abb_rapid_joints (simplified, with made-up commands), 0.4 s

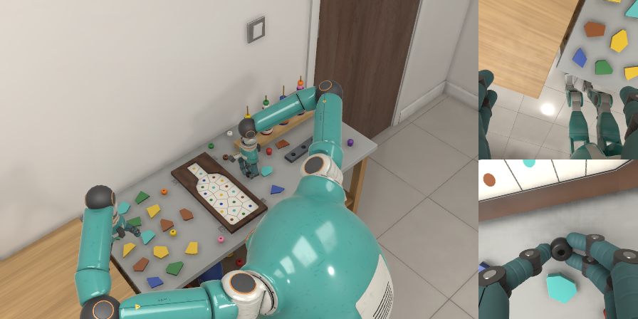R joints 88 98 -82 120 90 -67 72, 409 -368 38, 1 0 -100, 88 -48 1, 12, tips 0 -14 145, 12 16 146, -12 14 147. L joints 115 78 -70 105 -72 99 -35, 476 240 252, 0 0 -100, 0 -100 0, 126, tips 0 75 145, 12 -74 147, -12 -74 147. Torso joints 414. Base. Camera -272 726 1434, 39 -58 -71, -86 -51 -4
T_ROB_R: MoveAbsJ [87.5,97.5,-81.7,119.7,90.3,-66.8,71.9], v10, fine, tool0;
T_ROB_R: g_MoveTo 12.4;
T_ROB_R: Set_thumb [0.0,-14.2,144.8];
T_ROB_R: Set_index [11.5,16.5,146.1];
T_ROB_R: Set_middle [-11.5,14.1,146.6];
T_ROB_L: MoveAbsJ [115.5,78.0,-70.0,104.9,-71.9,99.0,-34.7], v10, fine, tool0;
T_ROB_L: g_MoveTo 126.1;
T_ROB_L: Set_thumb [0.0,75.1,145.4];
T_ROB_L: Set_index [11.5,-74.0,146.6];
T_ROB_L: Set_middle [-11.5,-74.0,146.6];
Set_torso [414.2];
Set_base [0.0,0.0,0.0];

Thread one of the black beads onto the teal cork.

T_ROB_R: MoveAbsJ [94.0,102.8,-74.7,117.3,100.4,-78.2,63.1], v300, fine, tool0;
T_ROB_R: g_MoveTo 0.0;
T_ROB_R: Set_thumb [0.0,-7.1,142.2];
T_ROB_R: Set_index [11.5,9.8,144.4];
T_ROB_R: Set_middle [-11.5,6.1,143.6];
